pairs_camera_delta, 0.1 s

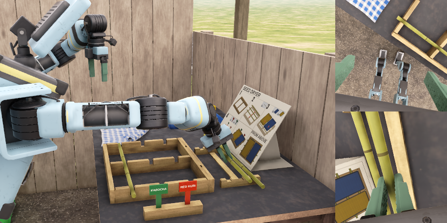R 230 179 1352, 46 82 33, -86 51 -6, 13. L -282 -143 1415, 0 96 28, 57 23 -79, 110. Base. Camera 600, 1 -96 -28

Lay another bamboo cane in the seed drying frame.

R: position x=-26 y=-32 z=-14 rotation rx=-0.6 ry=-0.8 rz=+2.7 grip=-13 | L: position x=+0 y=+1 z=+0
